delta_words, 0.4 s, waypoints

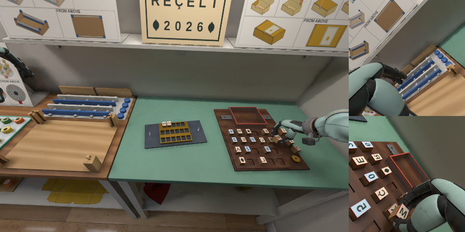R 432 446 342, 0 100 -1, -22 1 97, 19, tips 13 24 104, 20 55 106, 5 55 105. L -353 180 274, -1 100 0, 13 0 -99, 81, tips 13 10 103, 18 -89 104, 3 -90 105. Base. Camera 509, 2 70 71, 100 -3 0

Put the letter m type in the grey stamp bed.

R left 157 down 1 away 38 cw 2 close 15t502516495i499492498m499492498 L right 0 tipaway 0 B500500500
